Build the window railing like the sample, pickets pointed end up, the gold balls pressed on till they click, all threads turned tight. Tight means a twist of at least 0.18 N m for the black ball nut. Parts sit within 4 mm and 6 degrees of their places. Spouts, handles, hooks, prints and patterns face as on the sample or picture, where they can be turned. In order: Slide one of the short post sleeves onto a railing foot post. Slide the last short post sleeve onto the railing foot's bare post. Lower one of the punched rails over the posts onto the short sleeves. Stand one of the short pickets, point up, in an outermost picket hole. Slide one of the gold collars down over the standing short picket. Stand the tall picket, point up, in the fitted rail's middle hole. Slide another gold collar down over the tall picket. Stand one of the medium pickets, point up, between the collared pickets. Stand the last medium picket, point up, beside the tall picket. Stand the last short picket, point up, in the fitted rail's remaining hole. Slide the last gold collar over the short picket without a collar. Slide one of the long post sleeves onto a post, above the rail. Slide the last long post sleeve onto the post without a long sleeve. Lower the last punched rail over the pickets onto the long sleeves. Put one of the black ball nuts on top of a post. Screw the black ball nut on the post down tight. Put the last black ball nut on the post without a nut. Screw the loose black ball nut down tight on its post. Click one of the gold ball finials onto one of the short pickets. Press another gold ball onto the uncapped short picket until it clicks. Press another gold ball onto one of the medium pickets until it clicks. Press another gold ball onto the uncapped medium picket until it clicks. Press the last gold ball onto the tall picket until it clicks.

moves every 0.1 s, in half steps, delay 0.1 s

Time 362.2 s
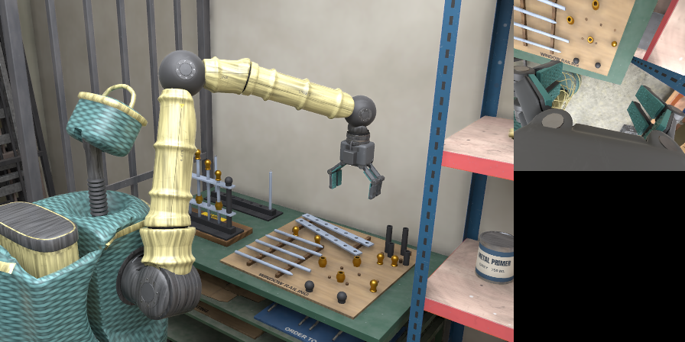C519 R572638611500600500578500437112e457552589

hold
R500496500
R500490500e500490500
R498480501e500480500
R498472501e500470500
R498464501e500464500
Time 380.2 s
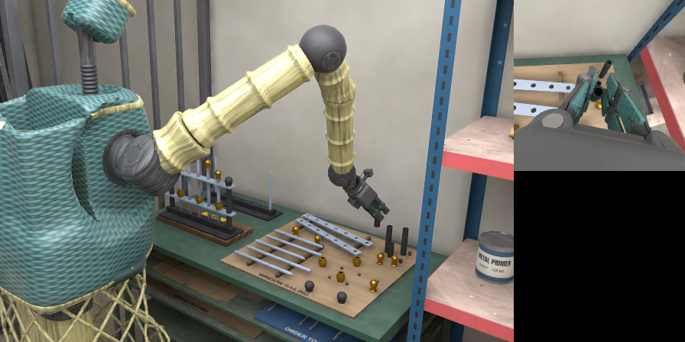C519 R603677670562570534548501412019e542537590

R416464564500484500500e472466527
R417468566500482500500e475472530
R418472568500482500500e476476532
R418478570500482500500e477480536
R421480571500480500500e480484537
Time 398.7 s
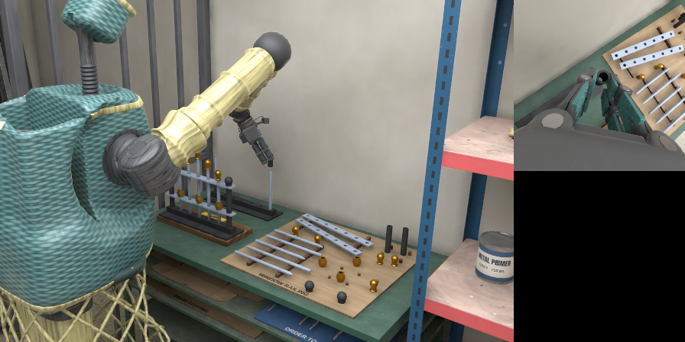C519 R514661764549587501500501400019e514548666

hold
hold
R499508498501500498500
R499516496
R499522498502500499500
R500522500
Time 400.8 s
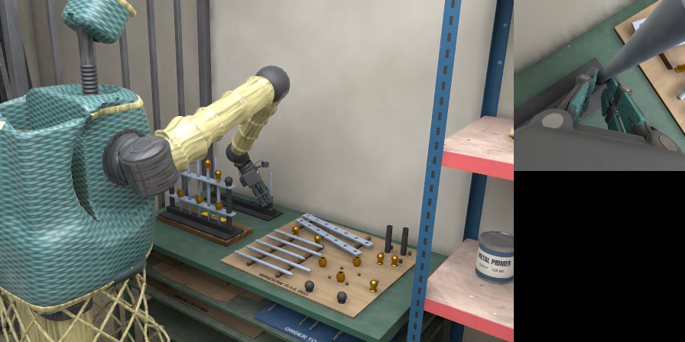C519 R514706764550587502500502400019e515575680

hold
R500500500
hold
R500500500500500500513
hold
hold
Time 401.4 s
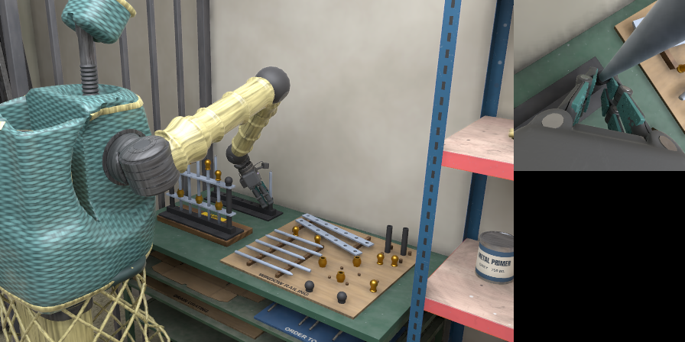C519 R514707764550587502500502400024e515575680

hold
R498498501
R489492499
R479484500
R466472499
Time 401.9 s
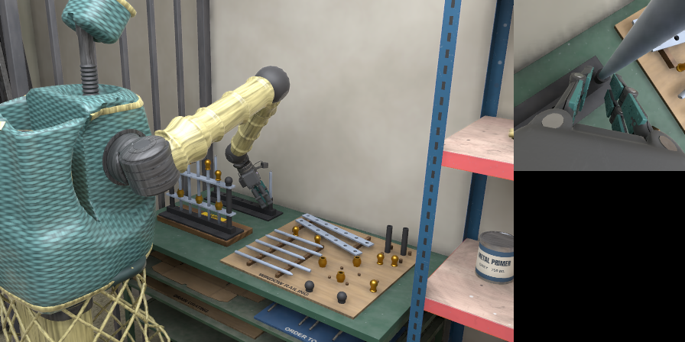C519 R513706764550587502500502400032e514575680

R458466500
R463472494
R472486483499500504500
R482492459499502511500
R487494433500506515518
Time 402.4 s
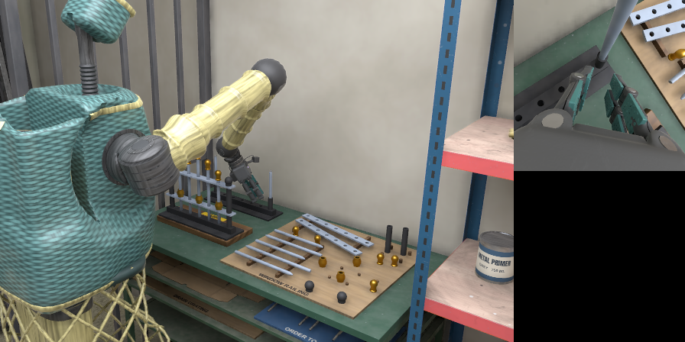C519 R504700761548588502500502400032e512569680

R504494413500510521500
R524496403501516525500
R552496412501522525500
R574498426500524523500
R589502441502526522500
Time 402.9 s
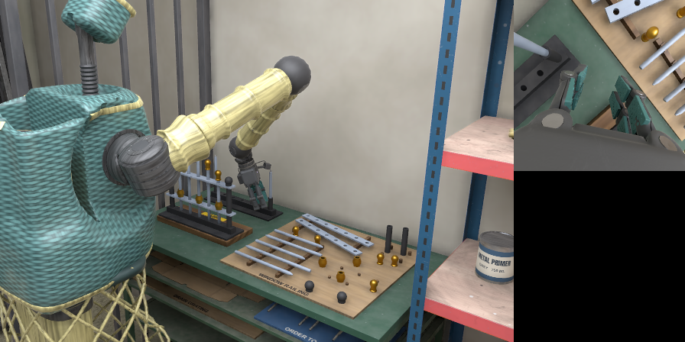C519 R510698739530595498486502401050e529565661

R594504452504528520500
R600504463503530516500
R604504470504532513500
R603506474505534511500
R603506476505534511500
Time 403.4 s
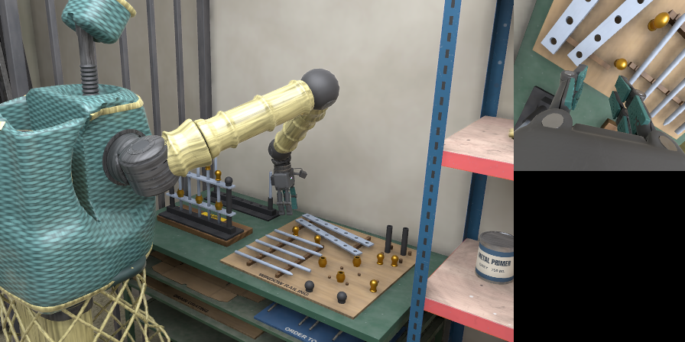C519 R540700726512599496456502410050e549572633

R604508478505534511500
R605508482505534509500
R601508483506534507500
R593508483506532505500
R579506485506526505500
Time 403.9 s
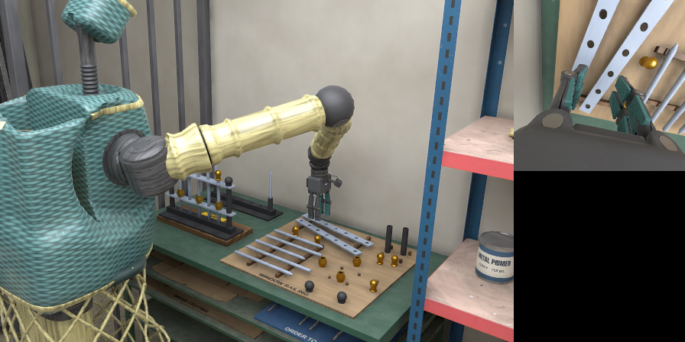C519 R566702721503600498431501427050e555579622

R563504488505520503500
R543502492502514501500
R526502495502508499500
R510500499
hold
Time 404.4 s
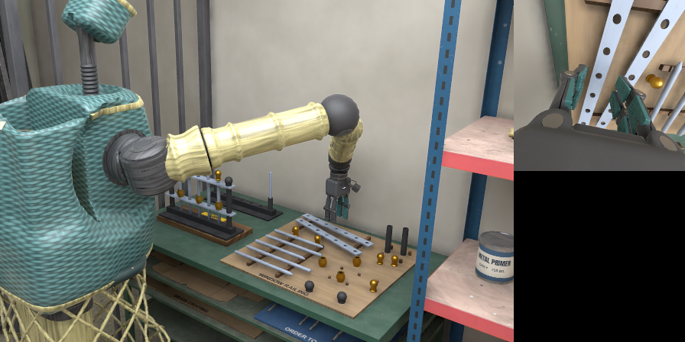C519 R579703718500600501422501438050e558584616

R498500501500500500500
hold
hold
R498512501
R498524501
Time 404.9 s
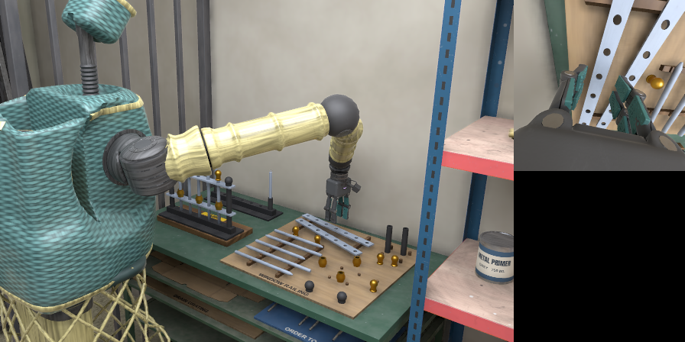C519 R579704718500600501422501438050e558585616

R498538501
R501544502
R500538500
R498524501
R498510501
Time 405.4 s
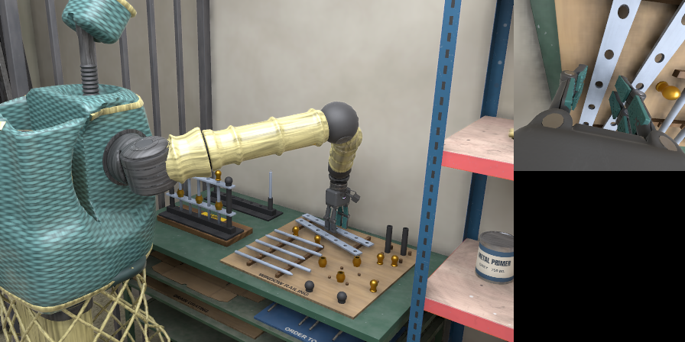C519 R579713718500600501422501438050e558590619

hold
hold
R498500501500500500460
R498500501500500500460
R498498501500500500460
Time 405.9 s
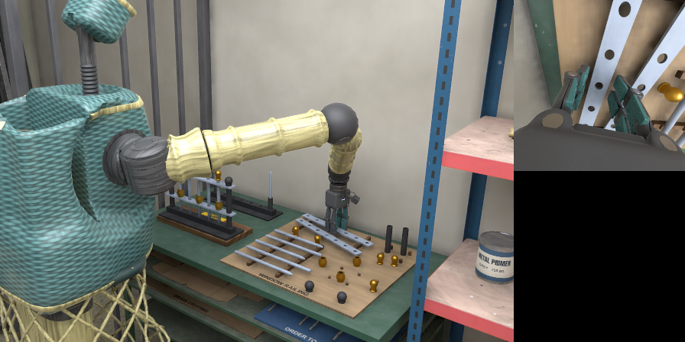C519 R579714718500600501422501438029e558591619

R498498501500500500490
R498498501500500500490
R498498501500500500490
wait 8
R498484501
R498472501
R497462503
R493454506
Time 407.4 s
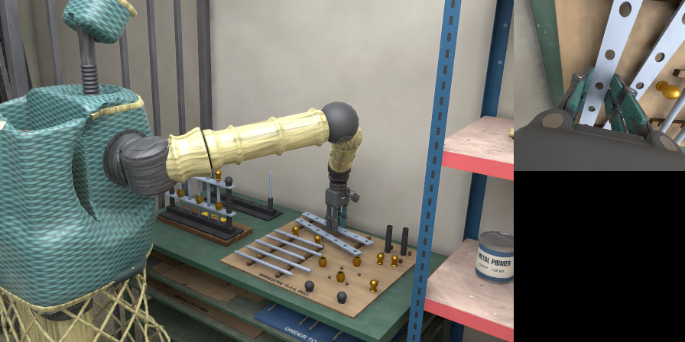C519 R579711718500600501422501438030e558588618

R484444517e492466509
R473440529
R462430540500498500500
R451424547498496501500
R448420550500496500500
